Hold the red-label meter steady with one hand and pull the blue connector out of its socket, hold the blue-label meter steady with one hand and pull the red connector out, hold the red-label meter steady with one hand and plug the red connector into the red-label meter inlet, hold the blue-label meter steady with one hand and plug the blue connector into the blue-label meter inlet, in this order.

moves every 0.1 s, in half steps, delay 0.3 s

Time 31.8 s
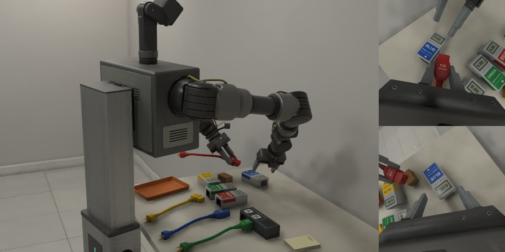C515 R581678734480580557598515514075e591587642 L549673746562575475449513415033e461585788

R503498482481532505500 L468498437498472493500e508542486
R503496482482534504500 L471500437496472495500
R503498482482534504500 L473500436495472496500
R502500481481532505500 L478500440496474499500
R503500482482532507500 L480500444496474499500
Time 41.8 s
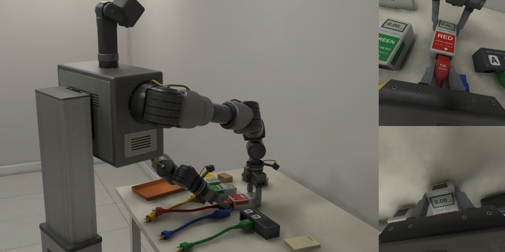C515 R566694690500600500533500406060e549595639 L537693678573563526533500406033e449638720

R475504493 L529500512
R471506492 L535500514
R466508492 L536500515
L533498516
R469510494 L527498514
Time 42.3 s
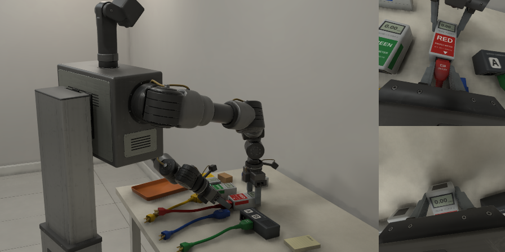C515 R566693690503600501532500405060e551594638 L539693679572564525533500406033e449639719

R475510496 L521496512
R484510498 L512496507
R492510501 L502498504
R499508502 L496498502
R505504504 L493498499
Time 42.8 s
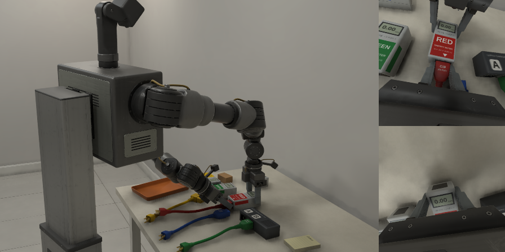C515 R566693690503600501533500406060e552593637 L541694679571565525533500406033e448639719

R508502503 L491498498
hold
hold
hold
R508502499500500497516 L495500496500500500514
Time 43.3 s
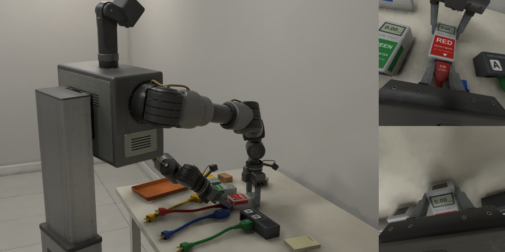C515 R565694690499600500533500406060e549595639 L540693680573564525533500406033e449639719

L498498496
R506502499
R497498500 L503496500501500498500
R498486499 L502488501
R500472500 L502474501
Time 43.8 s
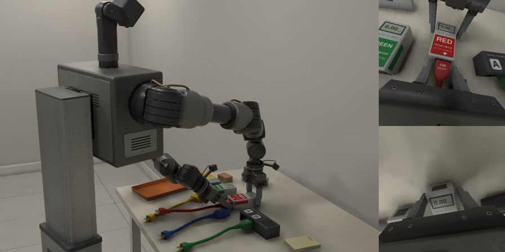C515 R566694690500600499533500406076e549595639 L540693679573564525533500406047e449639719

R500454500 L500456497
R500442500 L498444493
R500446500 L491448483500496500500
R501460498 L485464471500494500500
R500478500 L480484457499492502500
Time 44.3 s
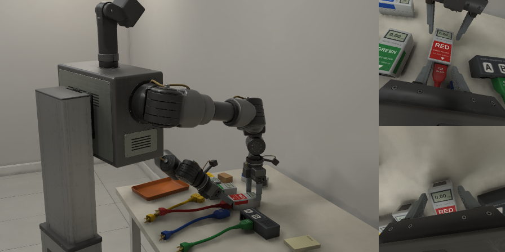C515 R566687690500600500533499406076e552591638 L540687679573563526533500406047e450637721

L477500452499492502500
R498500499 L475508450499490502500
L477508454502492501500
L484506465502494501500
L489502479
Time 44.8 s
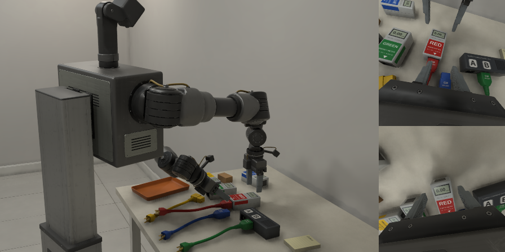C515 R566680690500600500533499406076e555585636 L535681670571564529538499408047e456633719

R500500500 L493502489
hold
hold
L500500500
hold
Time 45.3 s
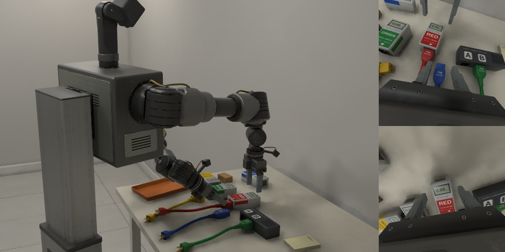C515 R566680690500600499533499406076e555585636 L532682663570564532542500409047e462631713

L500506500500498500500
L500516500
L501530498
L501542498500498500500
L500546497
L498544499e488522483
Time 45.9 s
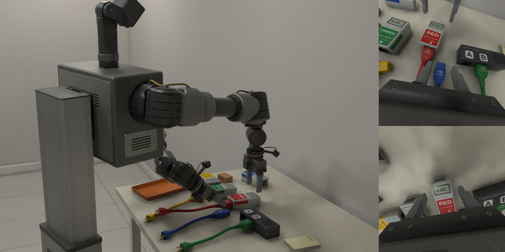C515 R566680690500600499533499406076e555585636 L532684663569564533543500410047e462632712

L498534499
L497522500
L500510500500500500460
L500504500500500500460
L500502500500500500460
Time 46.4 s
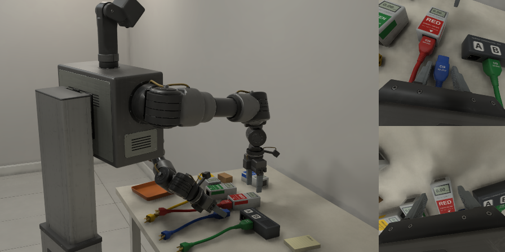C515 R566680690500600499533499406076e555585636 L532695663569564533543500410047e460636708

L500500500500500500464
hold
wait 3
L500492500498500503500
L500480500497500508500
L498460499493500512500
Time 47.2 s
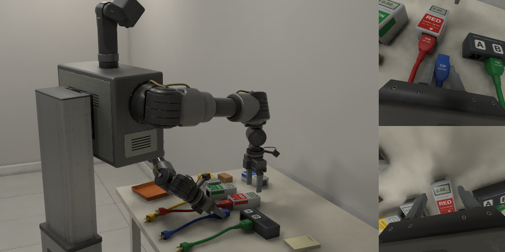C515 R566680690500600499533499406076e555585636 L532696663569564533544500410033e459637708

L498442499491500518500
R499498502503500500500 L496430502490502520500
R496498505503496500500 L492430507493504519500
R494498511506490499500 L482436514499508512500
R490496520510482497500 L470446522505512504500
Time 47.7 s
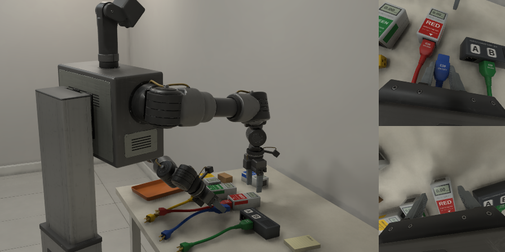C515 R566680690500600499533499406076e555585636 L532688663563571530543500410033e454641709

R488494529515476497500 L460460532511518493500
R484494533516470495500 L454470540515522487500
R484494533518468496500 L456478544517524488500
R486494532518468496500 L462484546516524489500e496430593
R485494529518468496500 L469488547515526491500e494424586
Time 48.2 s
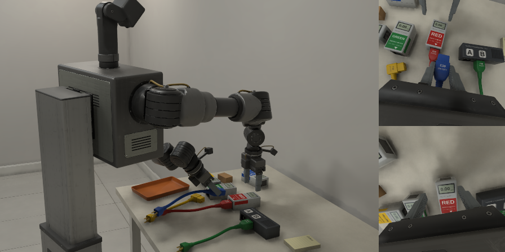C515 R564680694501600507543505410076e556584634 L526673667560575525535503406033e446644714

R485496529519466495500 L476490550515526494500e493420581
R486498527521466496500 L480494553514526498500e485432569
R486498525521468496500 L483498555514526498500e485426565
R486498522518468496500e513498483 L489500557511526499500e474434560
R487498520518466496500e512498484 L495502559512526501500e454450556
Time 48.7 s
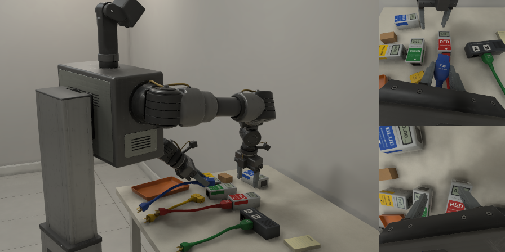C515 R560678702501597522568516428076e559584631 L517669679573565521515515402033e446624738

R490498520519466495500 L494510561509524505500e441470548
R485498519519468495500 L500508563508524503500e453454545
R487496517521468496500 L502510562506526505500
R488496516521468496500 L507508563507526508500
R490498513519468495500 L510508563505526509500
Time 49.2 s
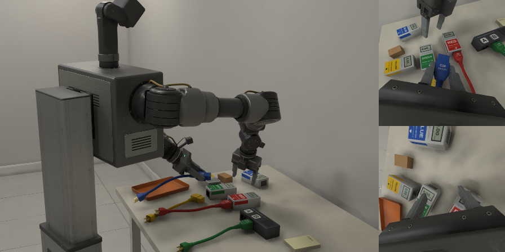C515 R557678708496592538586523454076e562584627 L515669694577563511493525404033e439608753

R489498514519468495500 L511510564504526511500
R489498514519468495500 L511510564501526511500
R489498514519468495500 L511508564500526513500
R487498513519468495500 L511506564500526513500
R487498513519468495500 L511506561499524514500
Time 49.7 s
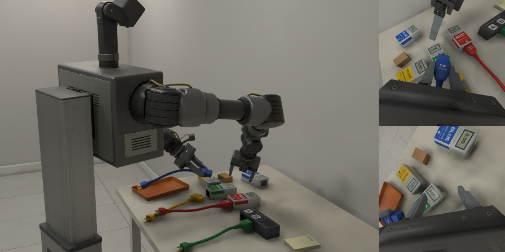C515 R554677712487585551596524485076e564586623 L517671710574567497470529409033e430596761

R487498513519468495500 L512504563496524515500
R487500513519468495503 L511502561496526515500
R485500513519468495500 L511502561493526515500
R483500515521468493500 L509502560493526515500
R484500518519468492500 L506504558492526517500
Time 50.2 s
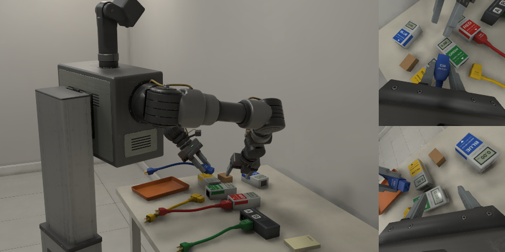C515 R551677715475577559597519516076e565589621 L520673726564575481448523418033e429586764

R483500519518468493500 L504506556492524517500
R483500519516470495500 L504508551491522515500
R483500519515472494500 L501510544490520513500
R488500516512480494500 L500508533491516511500
R491500511508488496500 L498506522497510508500
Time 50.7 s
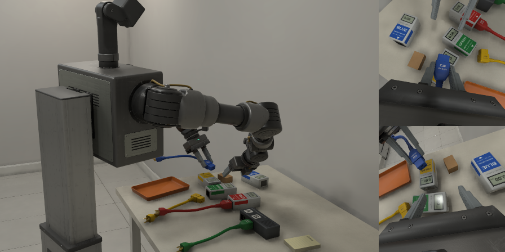C515 R547677720462569562589508546079e562593624 L522675742547580462428510431033e437582761

R495500504503494500500 L500502510499504504500
hold
hold
hold
hold
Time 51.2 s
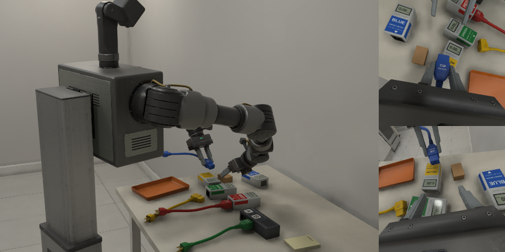C515 R544677723454565561580500560079e559595628 L522676750535581453420500440033e446584756

B502500500
B511500497
B525500494
B539500491
L508506506500502503500 B549499488
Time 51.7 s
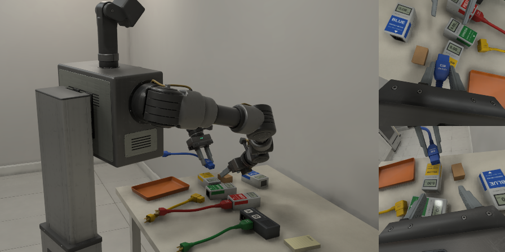C515 R544677723454565561580501560079e559596628 L522676750535581453420500440033e447584756

B553499486
B552499488
B548500491
R495494496501500498500 B536500492
R494496498 B523500494
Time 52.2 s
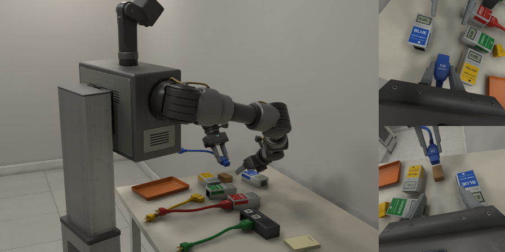C515 R564678733456565562582501557079e575596636 L543677760533581451418500443033e468584768

R495496496 L495496496
hold
hold
hold
hold
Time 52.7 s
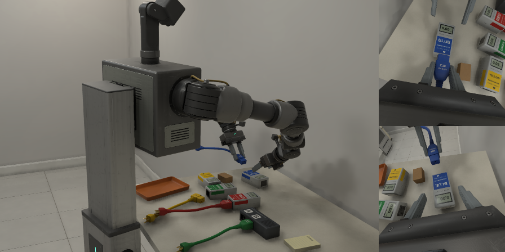C515 R580678740458565564584501555079e589595643 L560677768531581450416499446033e485584778

hold
hold
hold
hold
hold
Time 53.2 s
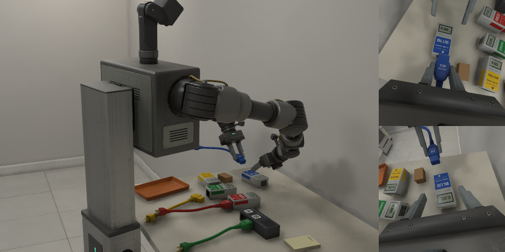C515 R579677740458565564584500555079e588595643 L559677767532581451416500445033e484584778

hold
hold
hold
hold
hold
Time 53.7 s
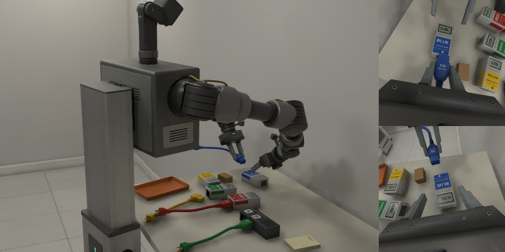C515 R579677739458565564584500555079e588595643 L559676767532581451416500445033e484584778

hold
hold
hold
hold
hold
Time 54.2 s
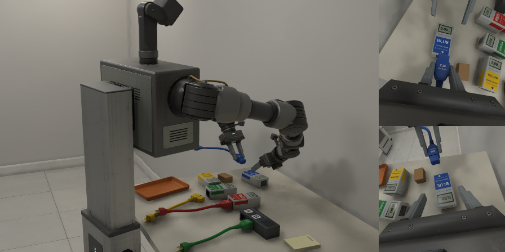C515 R579677739458565564584500555079e588595643 L559676767532581451416500445033e484584778

R500512500 L499504502498500499500
R499528502 L498510503495500496500
R499546502 L497520508491500493500
R500552503 L497526510487500490500
R500554500 L495532509485498491500
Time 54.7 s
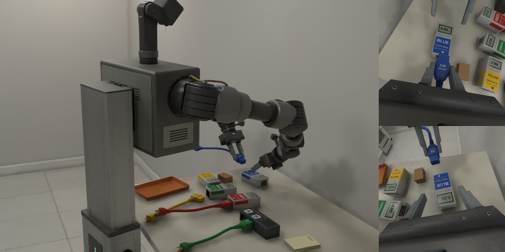C515 R579678739458565564584500555079e588596643 L559677767532581450416500445033e484584778

R499546502 L496532505485498491500
R500532500 L497534500487500490500
R500518500501500498460 L500534500489500491500
R501510498501500498460 L501530498491500493500
R501504498500500500460 L502526497494500495500
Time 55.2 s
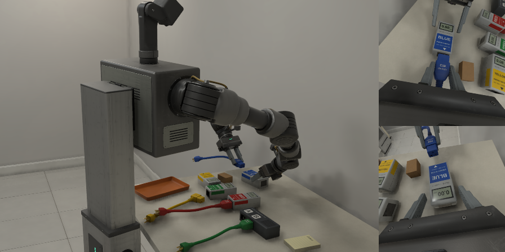C515 R579690740458565564583500555079e581607647 L558683769538571442417500445033e482596776

R501502498500500500460 L501522496497500498500
R498500499500500500490 L502518494
R498500499500500500490 L504512495
R498500499500500500490 L504508495
R500500500 L504504495
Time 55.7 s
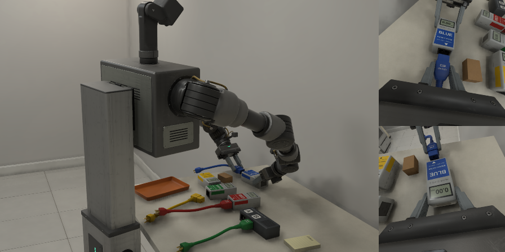C515 R579693740458564564583500555060e579610648 L558691769542564436416500445033e484608769

hold
hold
hold
L500498500
hold
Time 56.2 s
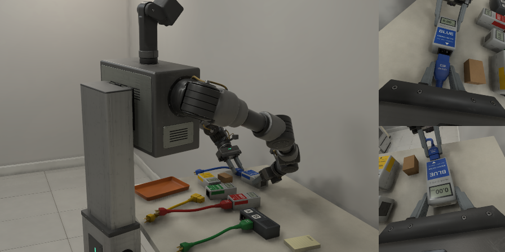C515 R579693740458564564583500555060e579609648 L559693767542564436416501445033e486611767

hold
hold
L501500496
L503500492
L506500489
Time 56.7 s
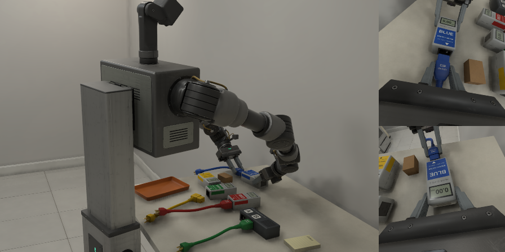C515 R579693740458564564583500555060e579610648 L559693767542564436416501445033e486610767

L507500488499500502500
L508500486
L509500485
L508498486
L507498491
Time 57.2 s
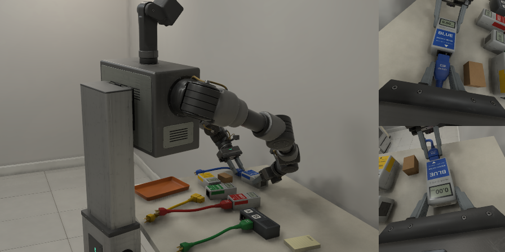C515 R579693740458564564583500555060e579609648 L560693766542564436416500445033e486610767

hold
hold
hold
R495500504 L505498491
R494500508 L508498486
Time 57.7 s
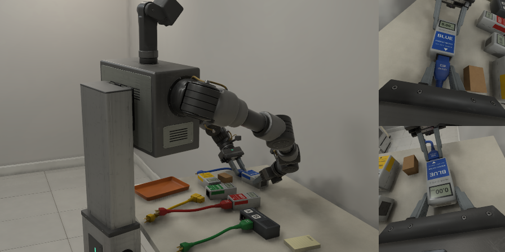C515 R579693740458564564583500555060e579609648 L562693763542564436416500445033e487610766

R490500513 L513498480
R487500517 L516498472
R483500519 L517498468
R480500523 L520500465
R478500526 L521500463
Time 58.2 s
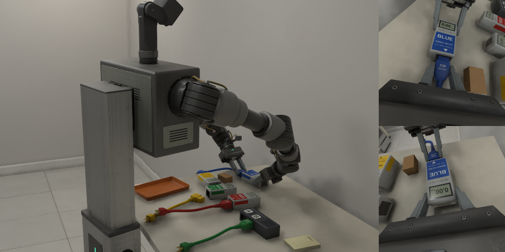C515 R580693740458564564583500555060e579610648 L562693763542565437417500445033e487609767

L519500462
R477500523 L516498467
R481500518 L511498473
R485500509 L506498482
R490500503 L500498490
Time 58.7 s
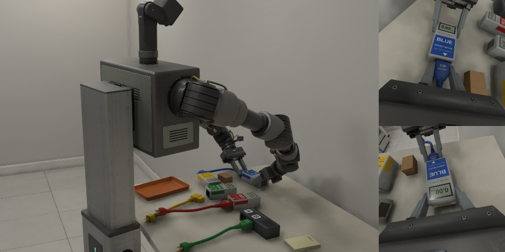C515 R580693740459565563584500555060e578609649 L564693761542566438417500444033e487608767

R495500496 L497498498497502498500
R499500494 L496498502
L496498505
R501500496
hold
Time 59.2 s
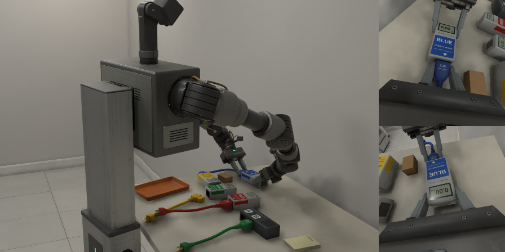C515 R579693740459565563584500555060e579609648 L564693761542565437417500445033e487609767

hold
R501500496502500501518 L498498503500500500523
R500500497 L499498502498500499500
L500498500
R500496500 L501496498
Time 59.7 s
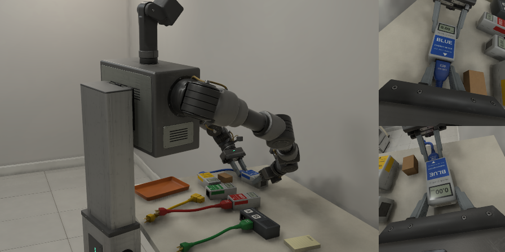C515 R579693740459565564584500555060e579609648 L563693761542565436416500445033e487609766

R502482501 L501482498
R500464500 L500464500
R504438495 L496438505
R506418489 L493420509
R514408478 L486410522
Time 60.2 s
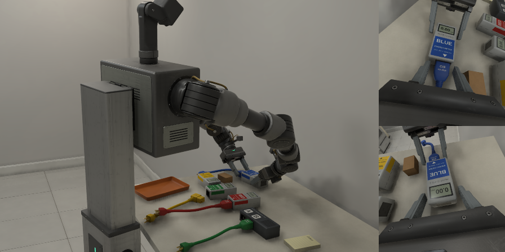C515 R579692740458565564584500555078e580608647 L564692760542564436416500445056e487608767

R519414469 L480414530
R520432470 L478432531
R513456477 L483456522
R507478488 L491480511
hold
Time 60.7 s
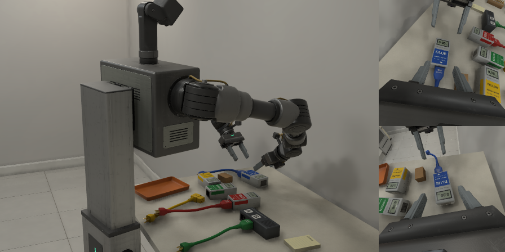C515 R582673736459565564584499554078e592592639 L561673765543564436417500445056e479592779

hold
hold
hold
hold
hold
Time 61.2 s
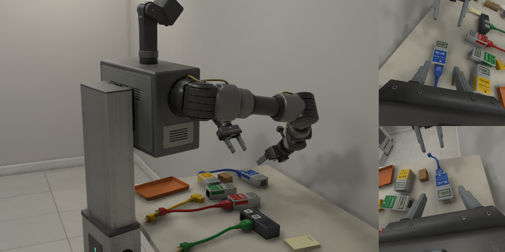C515 R584667733458565564584500555078e595587635 L559667768542564436417500445056e476587782

hold
hold
L500498500
hold
hold
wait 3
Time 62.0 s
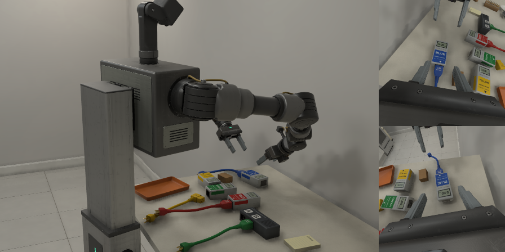C515 R584667733458564564584500555078e595587635 L559667767542564436416500445056e477587782

hold
hold
hold
hold
hold
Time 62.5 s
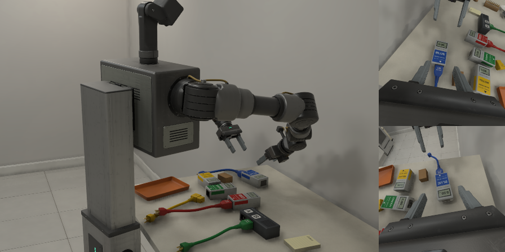C515 R584667733458564564584500555078e595587635 L559667767542564436416500445056e477587782

done
